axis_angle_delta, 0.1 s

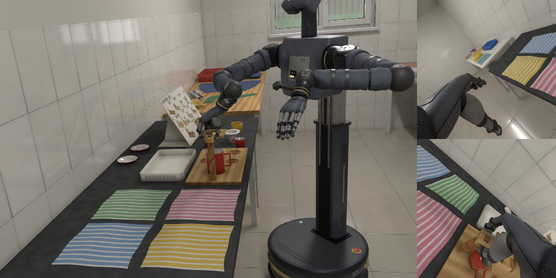R 620 -18 207, 0 -3 -100, 72 -70 2, 32, tips 15 24 124, 24 70 126, 7 71 125, -10 43 56, -22 41 51. L 551 357 283, 24 10 -97, -88 -39 -26, 96, tips 15 12 123, 21 -104 125, 4 -106 126, -13 -106 122, -28 -104 102. Base. Camera 1462 1301 706, -51 -80 -31, -83 56 -8

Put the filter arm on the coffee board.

right position: 0.0 0.0 -0.3; rotation: -0.51 0.85 -0.10 0.2; gripper: 3.6; thumb: 0.0 -0.3 0.0; index: 0.0 0.2 0.0; middle: 0.0 0.2 0.0; ring: 0.0 0.0 0.0; little: 0.1 0.0 0.0
left position: 0.1 0.0 0.0; gripper: 9.6; thumb: 0.0 0.0 0.0; index: 0.0 -0.2 0.0; middle: 0.0 0.0 0.0; ring: 0.0 0.1 0.0; little: 0.0 -0.1 -0.1
base: 0.0 0.0 0.0
